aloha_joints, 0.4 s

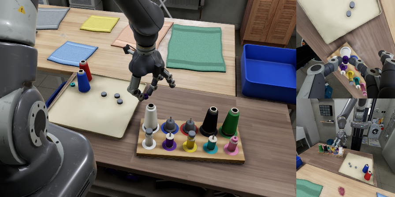R joints -22 41 -31 116 29 39 -22, 540 -33 1003, 0 1 -100, 91 -42 0, 16, tips 0 -21 176, 30 103 172, 0 18 178, -30 104 172. Torso joints 936. Base. Camera -98 -311 1620, 68 28 -68, 39 -92 0
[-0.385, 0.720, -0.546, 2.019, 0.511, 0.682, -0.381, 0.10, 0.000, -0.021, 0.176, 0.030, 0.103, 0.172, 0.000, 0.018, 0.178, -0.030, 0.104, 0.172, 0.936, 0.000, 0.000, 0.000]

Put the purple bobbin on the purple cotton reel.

[-0.174, 0.692, -0.508, 2.107, 0.537, 0.594, -0.632, 0.01, 0.000, -0.017, 0.175, 0.030, 0.103, 0.172, 0.000, 0.011, 0.176, -0.030, 0.103, 0.172, 0.935, 0.000, 0.000, 0.000]
